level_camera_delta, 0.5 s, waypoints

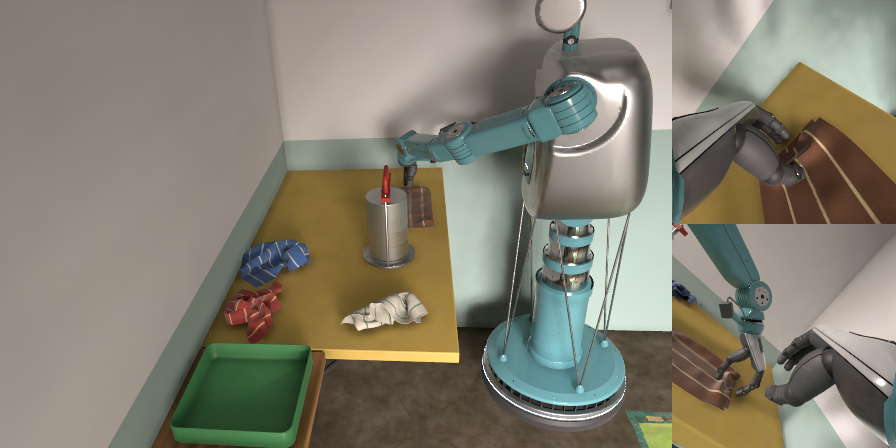R 322 725 1785, -66 74 9, -74 -67 9, 37, tips 15 21 124, 21 73 125, 4 73 125. L 189 850 1773, -8 100 0, -9 -1 -100, 49, tips 15 -14 124, 21 -77 125, 4 -79 125. Base. Camera 865, -4 48 87, 100 8 0

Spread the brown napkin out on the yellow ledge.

R500500500500500500501t499500500i500500500m500500500 L499504495499500500480t501483498i500510499m500506499 B500500500
